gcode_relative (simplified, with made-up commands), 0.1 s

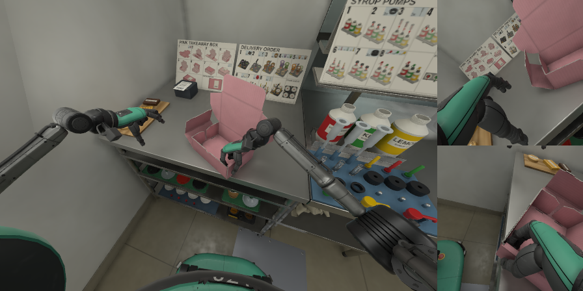R 429 15 40, -34 2 -94, 46 88 -14, 10, tips 16 31 125, 23 56 125, 6 55 123, -10 43 56, -22 42 51. L 497 318 144, 29 -12 -95, -86 39 -32, 95, tips 15 8 124, 24 -101 125, 7 -102 125, -10 -40 66, -21 -39 59. Base. Head 7 42. Camera 120 17 508, 67 8 -73, 12 -99 -1

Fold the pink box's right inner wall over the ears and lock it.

T1 G91 G1 X2.1 Y-1.4 Z5.7 A-0.1 B-0.1 C-0.5 S16.0
T1 M100 (thumb) 0.0 -2.4 0.0
T1 M100 (index) 0.0 3.7 0.1
T1 M100 (middle) 0.0 2.9 0.5
T2 G91 G1 X0.0 Y0.0 Z0.0 A0.0 B0.0 C0.0 S94.4
